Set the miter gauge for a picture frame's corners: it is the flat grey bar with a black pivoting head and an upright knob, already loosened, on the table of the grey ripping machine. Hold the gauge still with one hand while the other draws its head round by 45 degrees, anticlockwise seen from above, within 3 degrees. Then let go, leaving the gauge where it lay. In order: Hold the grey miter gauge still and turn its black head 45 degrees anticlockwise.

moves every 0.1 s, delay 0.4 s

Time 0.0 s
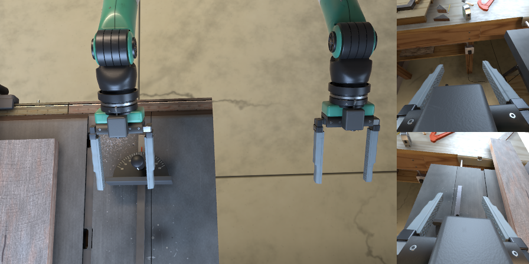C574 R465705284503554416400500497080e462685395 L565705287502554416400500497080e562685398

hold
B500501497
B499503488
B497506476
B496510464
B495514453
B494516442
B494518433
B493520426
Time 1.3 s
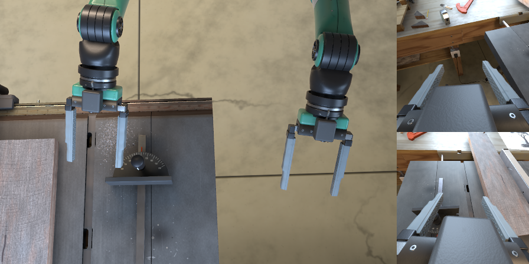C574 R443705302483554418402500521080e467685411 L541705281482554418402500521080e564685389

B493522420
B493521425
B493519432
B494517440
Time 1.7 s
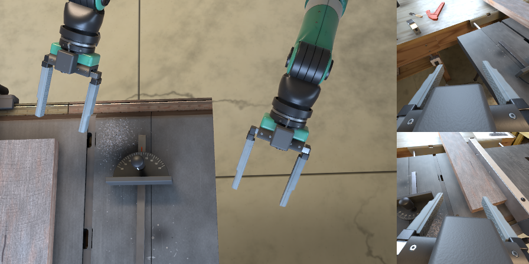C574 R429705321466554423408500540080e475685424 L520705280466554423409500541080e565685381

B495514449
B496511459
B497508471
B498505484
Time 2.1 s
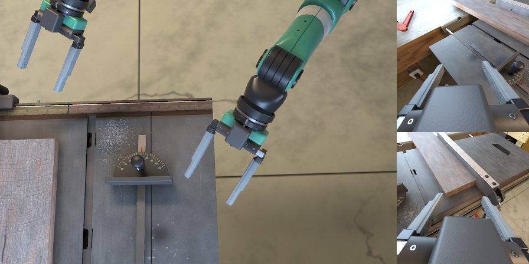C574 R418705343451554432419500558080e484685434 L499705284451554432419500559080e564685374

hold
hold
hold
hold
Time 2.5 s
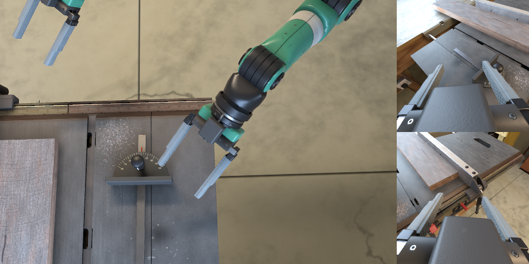C574 R414705355444554437426500567080e489685438 L488705288444554437426500567080e563685371

hold
R508505493501497500491 L499503500500503500490
R518510485501492500482 L499506500500506500479
R533518473503486500500 L498510501499510500500
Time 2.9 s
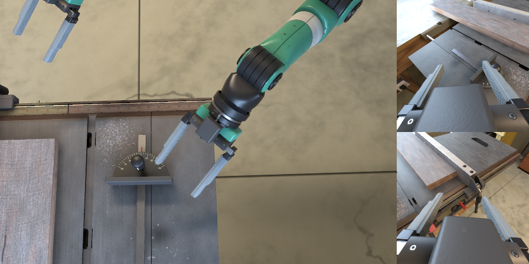C574 R414705355443554438426500567080e489685438 L488705288443554438426500567080e563685371

R543523465504482499492 L498513502499513500482
R552526459505479499500 L498515503498515500500
R555526457505478499492 L498516504498516500491
R557524457505477499500 L498516505498516500500
R557523458506477498500 L498516505498516501500
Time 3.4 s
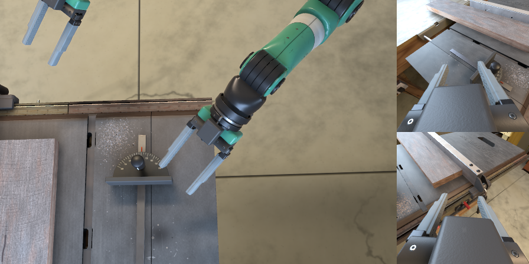C574 R421708350450555434420499560055e490685437 L488707288439554442431500572052e564685370

R558521460506477498500 L498516504498516501500
R558520462507477498500 L498517504498516501500
R555517466506479498500 L499516503498515500500
R549513471506481497500 L499514502498513500500
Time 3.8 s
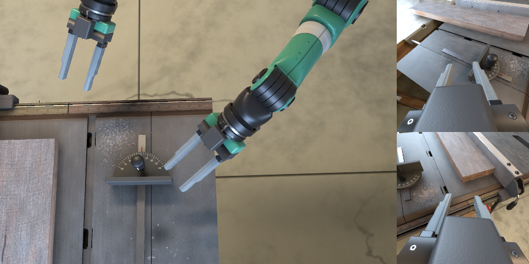C574 R439717336467560427408497538046e491684432 L487712290430553453445502584040e566685368

R540509477505484498500 L500512501498511500500
R530506483504488498500 L500510500499508500500
R519504490503493499500 L500507500499505500500
hold
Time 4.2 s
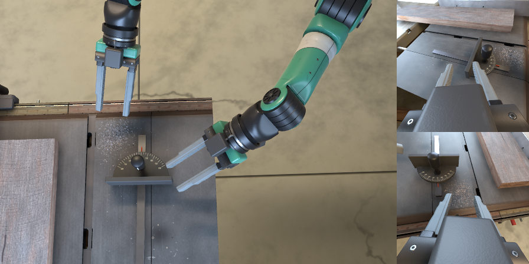C574 R458723324487566426401496514046e491680424 L486718291422551465461504592040e566684364

hold
hold
hold
R499506497502499499500 L494505500500504500500
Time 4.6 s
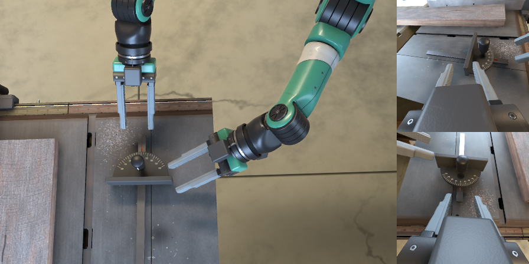C574 R468725318498569428400498501046e491678419 L486721291419550471469505595040e566683362

R499512494503498499500 L488510501501508499500
R499517490504498499500 L482515501501512498500
R499519490504498499500 L480518501502513497500
R500518490 L481518501503512497500
R500515492502499499484 L484515500505510498490
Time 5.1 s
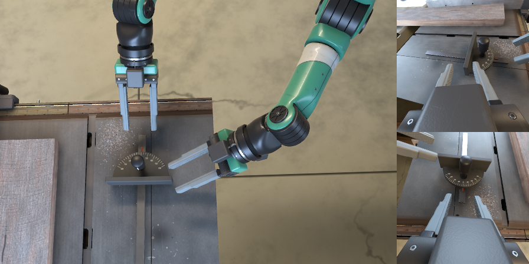C574 R468727318499570429400498500046e490677417 L486722291418550473471505596040e565682360

R500511494 L490510500504508499500
R500507496 L494506500504506499500
hold
hold
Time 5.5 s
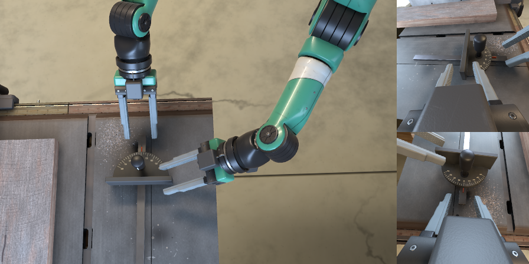C574 R468733314501573432400499498046e488672411 L479728291416553485485504599040e558674349

hold
R500501500500500500470 L500500501500500500490
L500500500
hold
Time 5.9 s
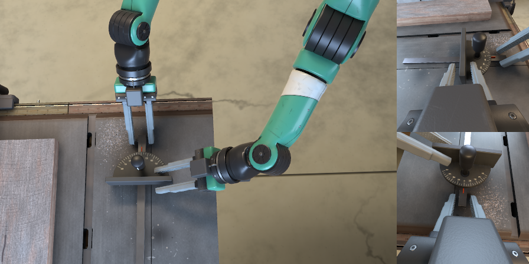C574 R468735313502573432400500498030e487670409 L477730291416554493492500600030e555668342

hold
hold
hold
L500500501500499500480
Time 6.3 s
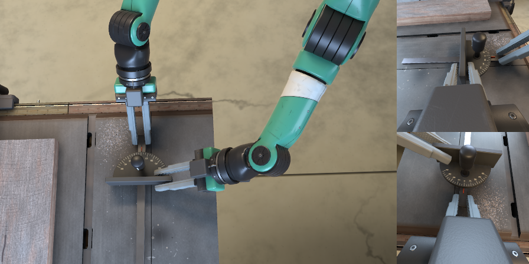C574 R468735313502573432400500498016e487670409 L477730291416554493492500600020e555668342

L500500503500498500500
L500501505500495500500
L500501505500490500500
L499501506500485499500
L499501507500481499500
L499502507500479500500
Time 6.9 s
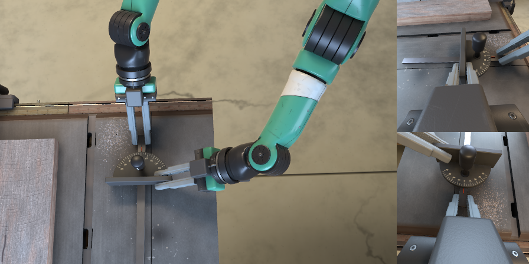C574 R468735313502573432400500497016e487670409 L477730292416554492490500600011e556670345

L499502507500478500500
L498502507500478500500
L498502507500478500500
L498502507500479500500
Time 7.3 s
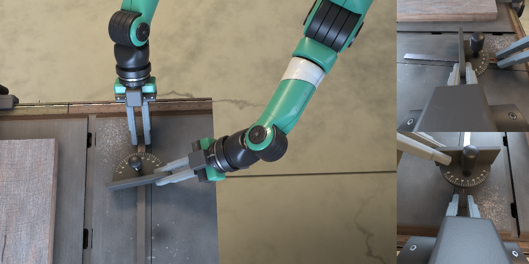C574 R468735313502573432400500497016e487670409 L477729293419555479475500597011e559679357

L498502507500479500500
L497502506500480500500
L497502506500482500500
L497502505500485500500
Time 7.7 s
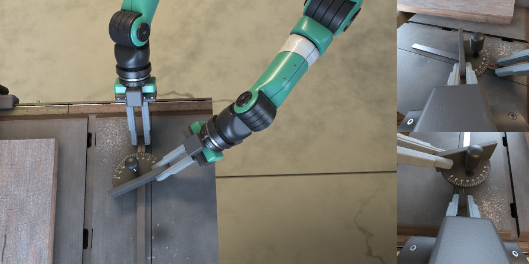C574 R467735313501573432400499498016e487670409 L476729296427554459451500587011e561683367

L498502504500489500500
L499502502501493500500
L499502501
hold
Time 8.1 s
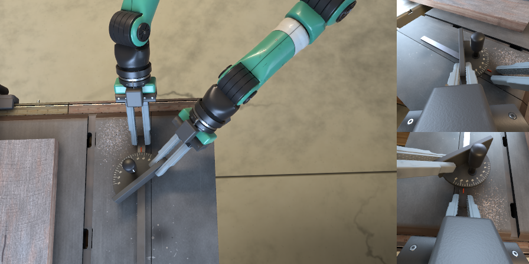C574 R467735313501573432400499498016e487670409 L475729297439554443432500573011e559684372

hold
hold
R501501501500500499514 L500502501501500500514
hold
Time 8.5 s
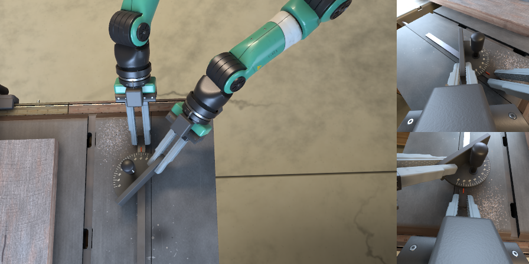C574 R467735313501573432400499497016e487670409 L475729298442554439428500569011e558684372

hold
hold
R500498500500501500516 L500498500500500500515
R499492503498501501500 L504492504
R499483508496502502500 L509485510
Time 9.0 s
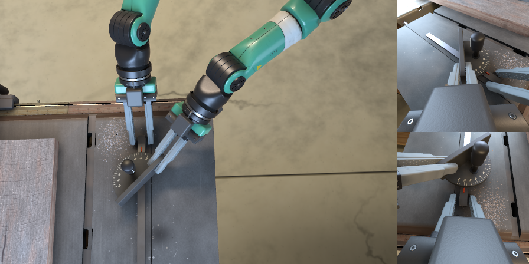C574 R468735313502573432400500497030e487670409 L475730298442554439427499569023e558684372

R500473515493502503500 L517476517
R500465520491503503500 L521468522
R500463520490503503500 L522466522
R500466518491503503500 L519469520
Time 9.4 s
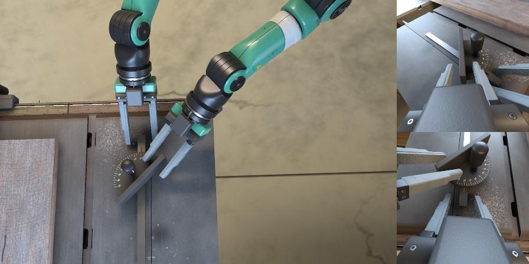C574 R468733314501572431400499498046e488672412 L476728299442554439427499569040e560685374

R499477512493502502500 L513479513
hold
hold
hold
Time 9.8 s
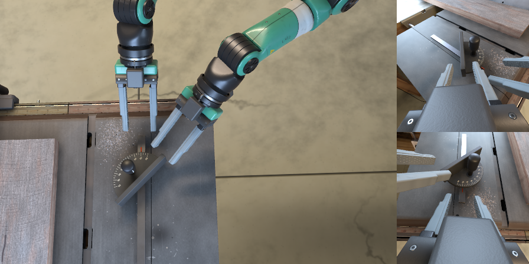C574 R468722320496565424400496502046e493681424 L483717306442554439428499569040e568688380

hold
hold
hold
hold
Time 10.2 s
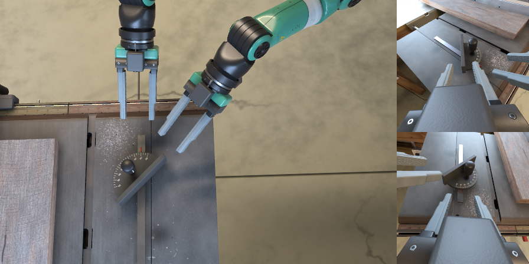C574 R467719322495562422400495503046e494682427 L485715308442554439428499569040e569688381

hold
hold
hold
hold
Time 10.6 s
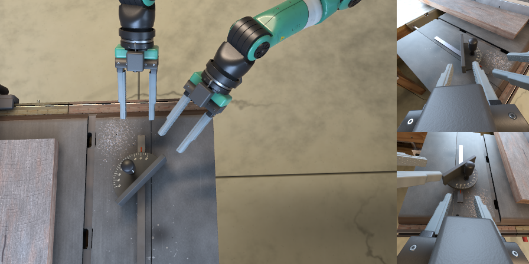C574 R467719322495562422400495503046e494682427 L485715308442554439427499569040e569688381

hold
hold
hold
hold
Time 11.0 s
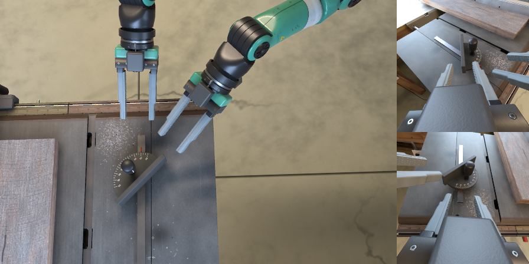C574 R467719322495562422400495503046e494682426 L485715308442554439427499569040e569688381

done
